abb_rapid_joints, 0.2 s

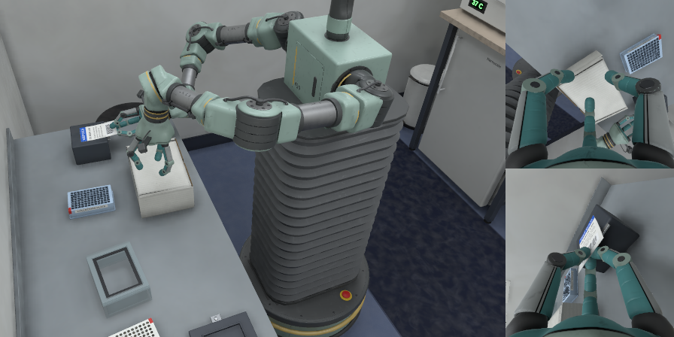R joints 62 54 -100 109 -7 -76 -46, 625 -302 903, 98 -7 -18, -17 2 -98, 0, tips 0 -7 146, 6 4 146, -5 4 146. L joints 103 17 -99 83 126 -99 -89, 576 54 1017, 14 -1 -99, 99 -7 14, 53, tips 0 34 146, 30 -17 146, -30 -17 146. Torso joints 366. Base. Camera 737 1014 1842, -32 -68 -66, -92 39 4
T_ROB_R: MoveAbsJ [62.4,53.5,-100.2,108.5,-6.8,-76.3,-46.1], vmax, fine, tool0;
T_ROB_R: g_MoveTo 0.0;
T_ROB_R: Set_thumb [0.0,-6.7,146.5];
T_ROB_R: Set_index [6.0,4.3,146.4];
T_ROB_R: Set_middle [-4.8,4.5,145.8];
T_ROB_L: MoveAbsJ [103.0,17.2,-99.4,82.9,125.9,-98.5,-89.0], vmax, fine, tool0;
T_ROB_L: g_MoveTo 52.8;
T_ROB_L: Set_thumb [0.0,34.3,146.1];
T_ROB_L: Set_index [30.0,-17.4,146.3];
T_ROB_L: Set_middle [-29.5,-17.0,146.4];
Set_torso [366.1];
Set_base [0.0,0.0,0.0];

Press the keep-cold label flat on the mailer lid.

T_ROB_R: MoveAbsJ [65.1,55.3,-99.2,112.3,-2.9,-77.0,-49.2], vmax, fine, tool0;
T_ROB_R: g_MoveTo 10.6;
T_ROB_R: Set_thumb [0.0,9.9,137.0];
T_ROB_R: Set_index [-13.6,-7.2,131.7];
T_ROB_R: Set_middle [12.9,-7.1,132.1];
T_ROB_L: g_MoveTo 52.4;
T_ROB_L: Set_thumb [0.0,34.1,146.0];
T_ROB_L: Set_index [30.0,-17.6,146.0];
T_ROB_L: Set_middle [-29.8,-17.0,146.3];
Set_base [-0.1,0.0,0.0];
